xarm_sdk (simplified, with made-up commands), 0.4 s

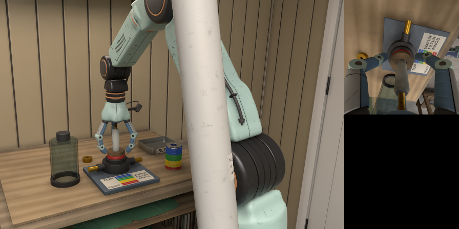R 442 -166 920, 0 0 -100, -74 67 0, 67, tips 0 -42 146, 36 21 146, -36 21 146. Base. Camera -232 549 1275, 53 -81 -24, -83 -55 4
arm.set_servo_cartesian([441.5, -165.9, 920.3, -179.9, -0.1, -132.2])
arm.set_gripper_position(403)
arm.move_thumb(0.0, -41.8, 146.2)
arm.move_index(36.0, 21.0, 146.2)
arm.move_middle(-36.1, 20.7, 146.1)
base.move(0.0, 0.0, 0.0)

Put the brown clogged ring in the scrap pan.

arm.set_servo_cartesian([441.6, -166.0, 910.0, -179.8, 0.0, -132.2])
arm.set_gripper_position(408)
arm.move_thumb(0.0, -42.4, 146.3)
arm.move_index(36.3, 21.2, 146.3)
arm.move_middle(-36.3, 21.0, 146.2)
base.move(-0.1, 0.0, 0.0)
